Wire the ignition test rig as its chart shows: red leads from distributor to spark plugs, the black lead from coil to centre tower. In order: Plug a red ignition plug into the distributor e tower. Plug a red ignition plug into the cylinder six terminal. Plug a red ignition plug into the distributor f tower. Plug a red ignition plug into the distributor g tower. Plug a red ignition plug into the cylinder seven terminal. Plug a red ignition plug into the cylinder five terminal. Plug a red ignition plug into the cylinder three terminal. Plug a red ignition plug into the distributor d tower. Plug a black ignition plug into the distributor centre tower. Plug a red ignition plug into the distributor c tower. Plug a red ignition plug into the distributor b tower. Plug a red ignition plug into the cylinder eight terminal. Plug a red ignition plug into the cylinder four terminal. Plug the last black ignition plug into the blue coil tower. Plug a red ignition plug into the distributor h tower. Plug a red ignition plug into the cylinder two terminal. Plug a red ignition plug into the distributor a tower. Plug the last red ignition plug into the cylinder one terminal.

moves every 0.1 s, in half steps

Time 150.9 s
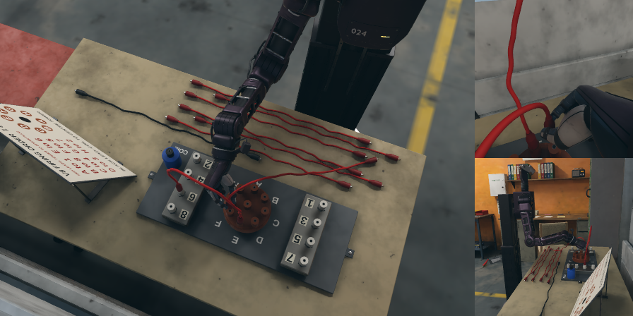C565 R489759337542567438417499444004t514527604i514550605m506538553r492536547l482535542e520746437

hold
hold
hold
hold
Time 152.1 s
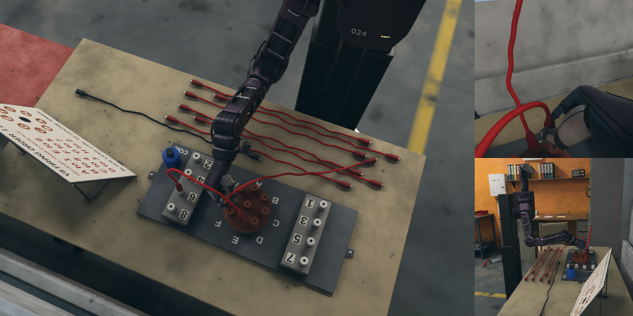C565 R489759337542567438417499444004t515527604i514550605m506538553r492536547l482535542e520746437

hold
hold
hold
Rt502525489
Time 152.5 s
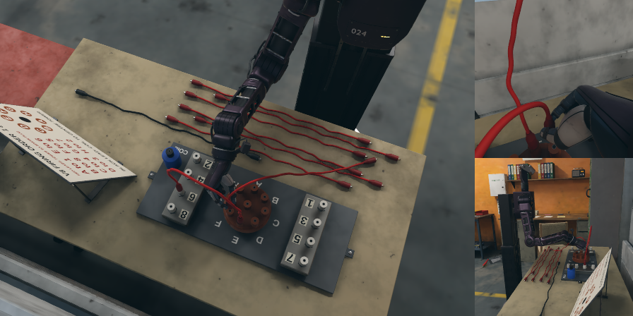C565 R489759337542567438417499444004t515527604i514550605m506538553r492536547l482535542e520746437

hold
hold
hold
hold
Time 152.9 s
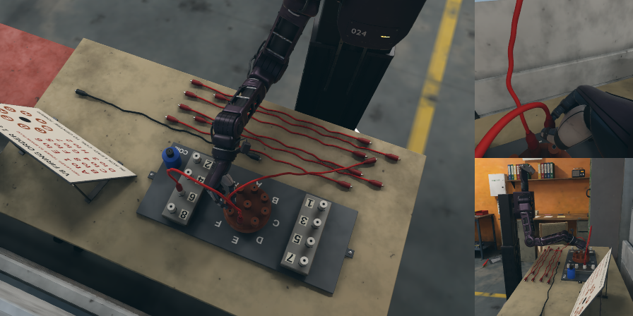C565 R489759337542567438417499444004t514527604i514550605m506538553r492536547l482535542e520746437

hold
hold
hold
hold
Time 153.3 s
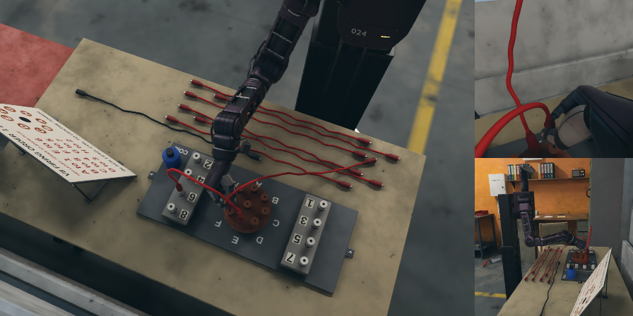C565 R489759337542567438417499444004t514527604i514550605m506538553r492536547l482535542e520746437

hold
hold
hold
hold
hold
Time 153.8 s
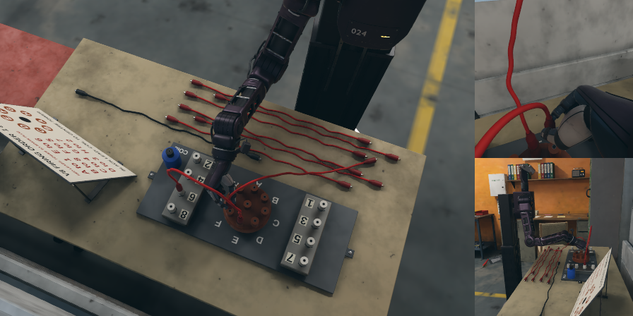C565 R489759337542567438417499444004t514527604i514550605m506538553r492536547l482535542e520746437

hold
hold
hold
hold
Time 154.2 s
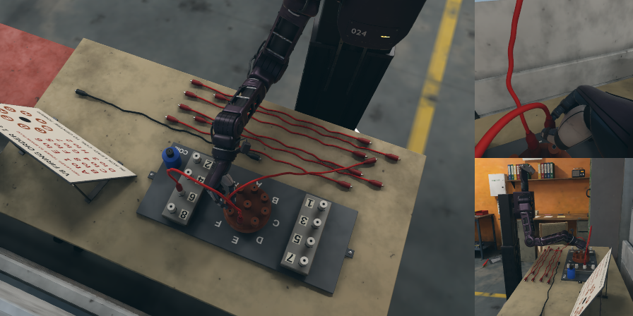C565 R489759337542567438417499444004t514527604i514550605m506538553r492536547l482535542e520746437

hold
hold
hold
hold
hold
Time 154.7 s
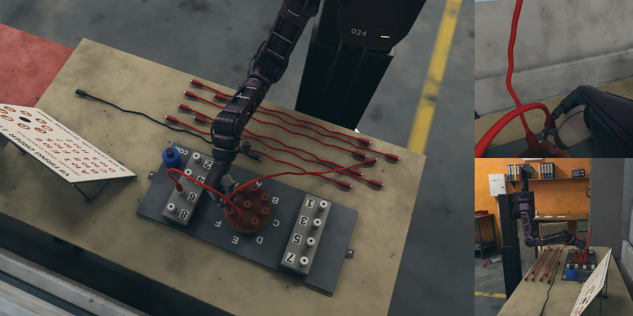C565 R489759337542567438417499444004t513527604i514550605m506538553r492536547l482535542e520746437

hold
hold
hold
hold
hold
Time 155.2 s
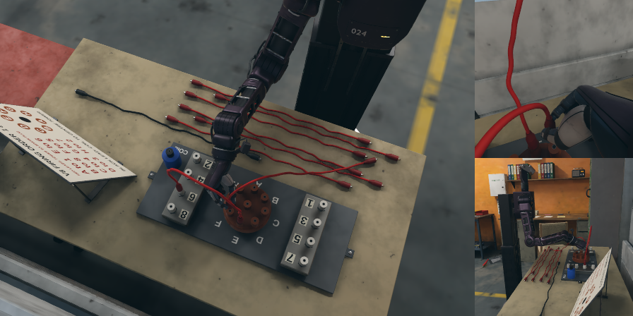C565 R489759337542567438417499444004t513527604i514550605m506538553r492536547l482535542e520746437

hold
hold
hold
hold
hold
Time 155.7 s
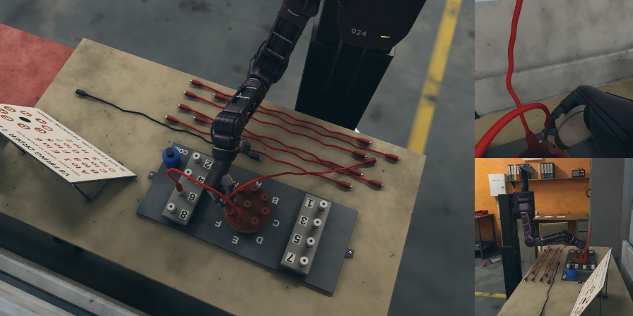C565 R489759337542567438417499444004t513527604i514550605m506538553r492536547l482535542e520746437

hold
hold
hold
hold
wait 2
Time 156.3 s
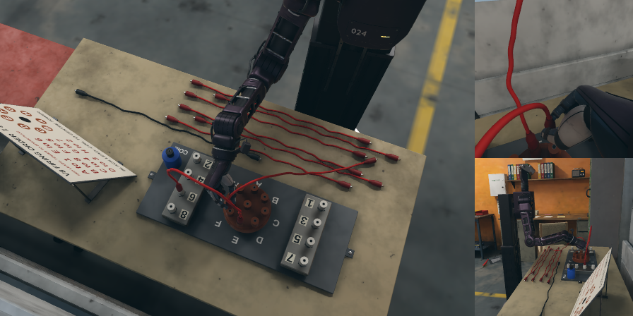C565 R489759337542567438417499444004t513527604i514550605m506538553r492536547l482535542e520746437

hold
hold
hold
hold
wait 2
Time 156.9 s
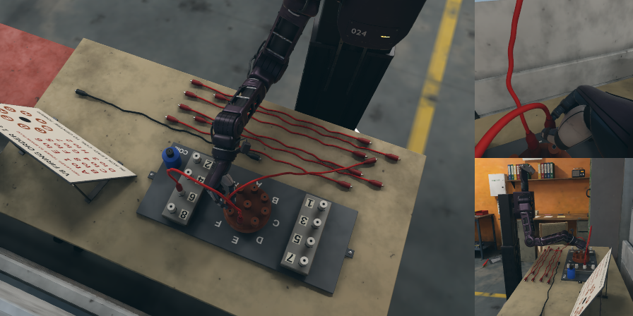C565 R489759337542567438417499444004t513527604i514550605m506538553r492536547l482535542e520746437

hold
hold
hold
hold
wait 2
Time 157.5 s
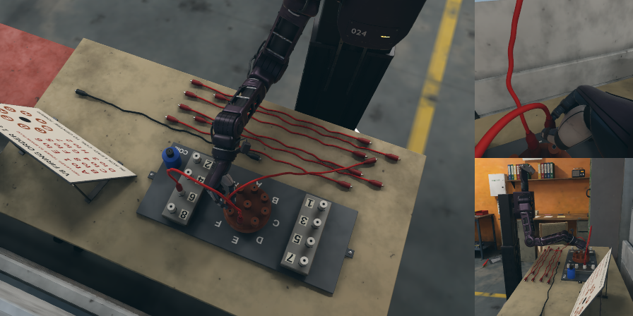C565 R489759337542567438417499444004t513527604i514550605m506538553r492536547l482535542e520746437

hold
hold
hold
hold
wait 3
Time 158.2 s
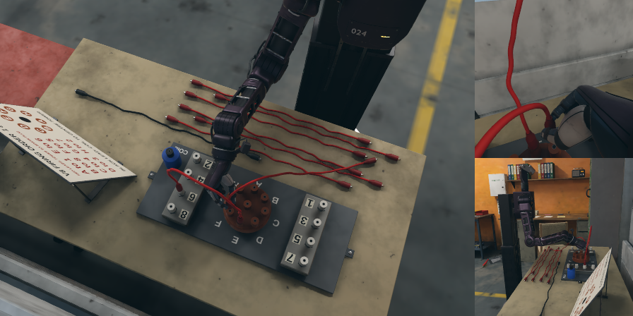C565 R489759337542567438417499444004t513527604i514550605m506538553r492536547l482535542e520746437

hold
hold
R502506499504500499500
R503514498510500501500
R502520496514500500500
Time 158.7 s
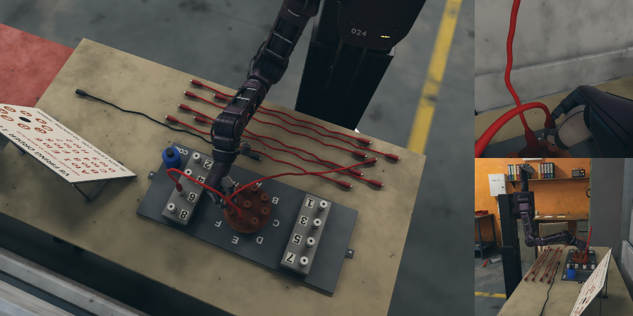C565 R489761337542569441417502444004t513527604i514550605m506538553r492536547l482535542e520746436

R502522496513500498500
R502522499509500499500
R503520501
R503516501
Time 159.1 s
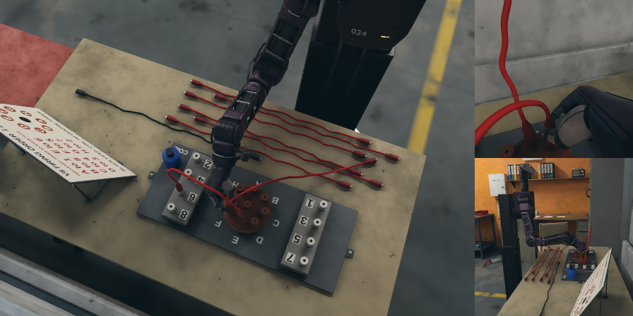C565 R490766337542572445417505444004t513527604i514550605m506538553r492536547l482535542e520745434

R502514499501500502500
R502508499
hold
hold
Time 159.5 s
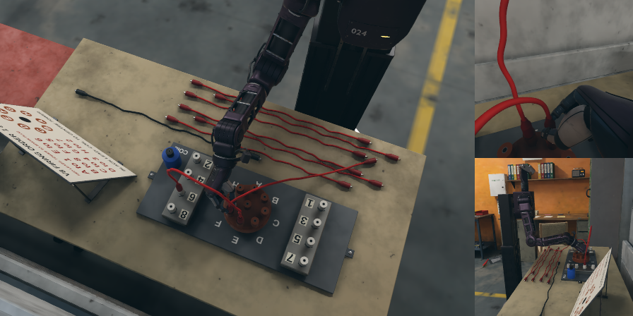C565 R490767337541573445417505444004t514527604i514550605m506538553r492536547l482535542e520745434

hold
hold
hold
hold
R503504501497500502500t504532484i506469481
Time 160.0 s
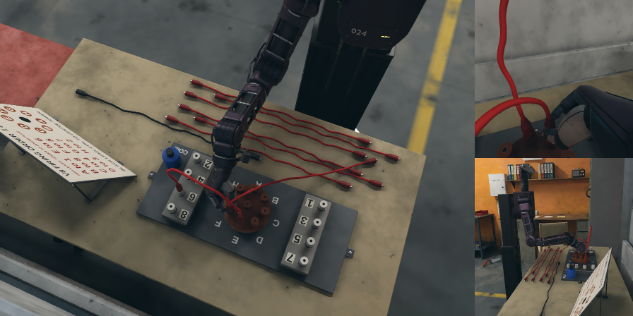C565 R490767337542573445417505444004t514527604i514550605m506538553r492536547l482535542e520745434

R504510502495500503500t505533483i507468480e494500516
R504516502495500503500i507468480e489498519
R504520502e488498515
R507524503
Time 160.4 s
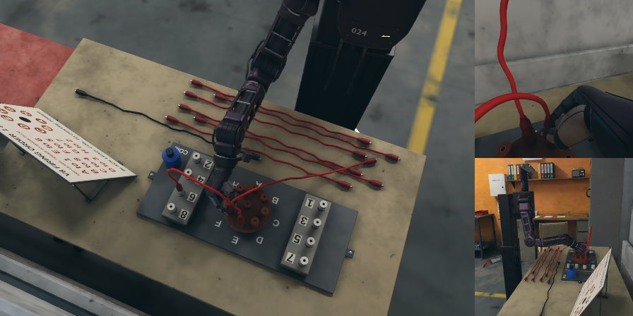C565 R489768337540571442417501444004t516527604i513549605m506538553r492536547l482535542e518745437

R508526504
R508528504t501534482
R507524503
Rt499532483i507468480
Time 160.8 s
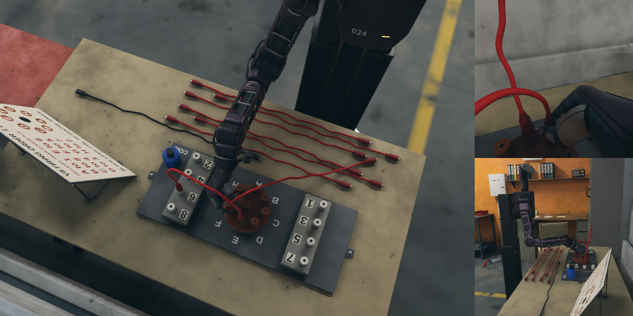C565 R490770337540571442417500444002t518528604i513549605m506538553r492536547l482535542e518745437

hold
Rt500532483i507468481
hold
hold
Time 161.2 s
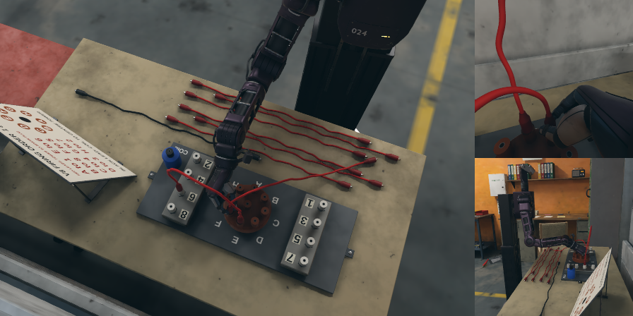C565 R490771337540571442417500444002t518529604i514550605m506538553r492536547l482535542e518745437

R504506502t499517493i503482492
R502498499t500499500i500499500
R502496499t500497500i500501500
R500496500t500496500i500503500
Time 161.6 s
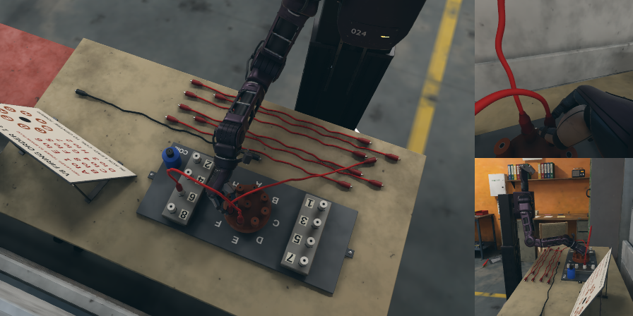C565 R490770337540572443417502444006t519526604i514552605m506538553r492536547l482535542e518745437

R499494506t498495500i499505500m500500502r500500501l500500501
R493490512t496495501i499506500m500500505r500499504l500499502
R489486519t495497501i499503500r500499503l500498505
R485482527m500500503r500499505l500499503
